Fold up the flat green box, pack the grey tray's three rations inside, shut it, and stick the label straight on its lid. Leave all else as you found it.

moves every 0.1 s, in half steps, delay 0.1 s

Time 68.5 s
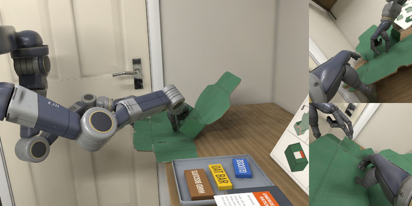C515 R515597526506595531517468593026t513527624i523568625m506568625r490540566l478539560e459561428 L484591549568574504427568494096t514515622i524394624m506394625r490460566l479461560e385601497

Rt501477502 L546458504490498530500t502496502
L557466505490496530500t502495502e528488688
Rt502477501 L564474507489494526500t502493503e550470661
L567482506489494518500t502490503e557464619
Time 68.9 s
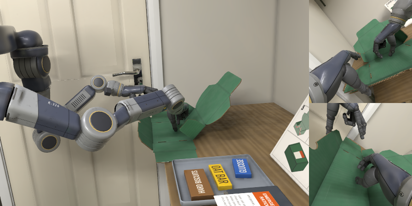C515 R515597526507595531517468593027t513527624i523568625m506568625r490540566l478539560e459561428 L491584550551586500415551490096t514518621i524394624m506394625r490460566l479461560e387601527

Rt503477501 L563496505494496509500t502489503
Rt503477502 L558506499496498499500t502489504
Rt503477502 L547510496498498491500
Rt503477502 L532510496501498488500t502493503
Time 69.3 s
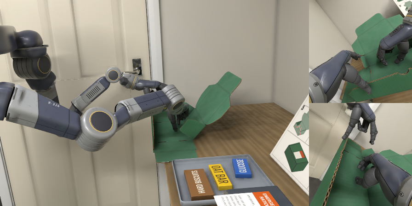C515 R515597526507595531517468593027t514527623i523568625m506568625r490540566l478539560e459561428 L504582551544590496411543485096t515513622i524394624m506394625r490460566l479461560e397595545

Rt504477502 L522510496501498490500
L513508497500498492500
L509506498
L507506498499500496500
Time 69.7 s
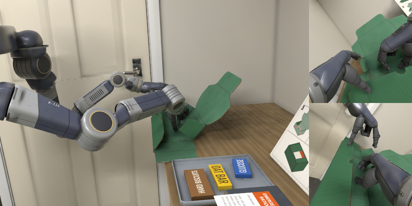C515 R515597526507595531517468593027t514527623i523568625m506568625r490540566l478539560e459561428 L509583551550587497414549484096t514512623i524394624m506394625r490460566l479461560e398596543

L496500499500500500500
Rt504476502 L481492501500500506500t504494502
L472488503499500512500
Rt504476502 L472494503498502514500
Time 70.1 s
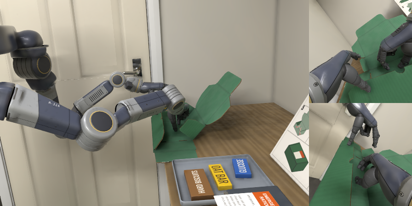C515 R515597526507595531517468593027t515527623i523568625m506568625r490540566l478539560e459561428 L508583551549587497414548485096t515510624i524394624m506394625r490460566l479461560e397596543

L475498501499502512500t502498501
Rt505476502 L475502499499502512500t501499500
L477506500499502510500
L480512499502502509500t499500500
